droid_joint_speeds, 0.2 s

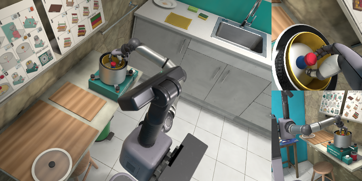R joints 143 76 48 90 -78 -63 -1, 518 -371 204, 0 0 -100, 98 20 0, 37, tips 13 16 104, 21 67 106, 6 65 106, -8 34 55. Torso joints 754. Base. Camera -54 388 1020, 31 -60 -74, -79 -60 16

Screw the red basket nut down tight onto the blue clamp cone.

[-0.02, -0.23, -0.06, 0.23, -0.06, 0.16, 0.43, 0.58, -0.008, -0.005, 0.000, 0.000, 0.000, 0.000, 0.000, 0.000, 0.000, 0.000, 0.000, 0.000, 0.000, 0.000, 0.000, 0.00]
